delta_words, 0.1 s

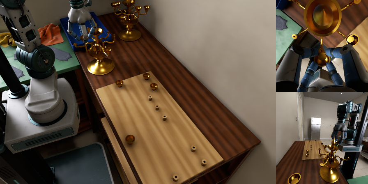R -278 582 950, 0 100 0, 38 0 -93, 35, tips 0 -26 157, 26 0 156, 0 28 157, -28 0 157. Base. Camera 853, -1 72 69, 100 1 0

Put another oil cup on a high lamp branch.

R left 1 down 5 close 15t500531482i458500470m498455469r544500469 B500500500
